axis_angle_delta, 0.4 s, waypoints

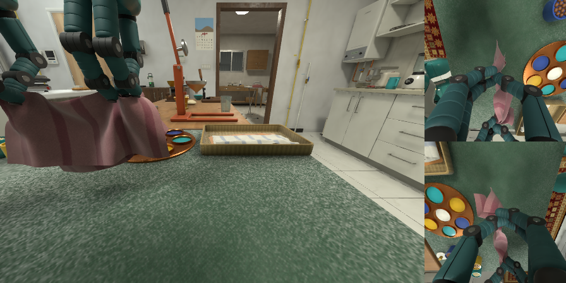R 395 111 173, 1 0 -100, -100 0 -1, 0, tips 0 14 137, 12 8 141, -12 22 145. L 373 247 171, -1 -1 -100, 100 -1 -1, 0, tips 0 5 141, 12 -5 143, -12 -4 146. Base. Head 0 22. Camera 190 0 180, 93 0 -38, 0 -100 0

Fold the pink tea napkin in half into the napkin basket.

right position: 0.1 -0.2 0.0; rotation: 0.47 -0.41 0.78 0.1; thumb: 0.0 1.2 -1.1; index: 0.0 -0.8 -0.4; middle: 0.0 -2.1 -0.8
left position: 0.1 -0.2 0.0; thumb: 0.0 -2.3 -1.4; index: 0.0 1.6 -0.9; middle: 0.0 2.5 -1.5
base: 0.0 0.0 0.0
head: 0.1 -0.1
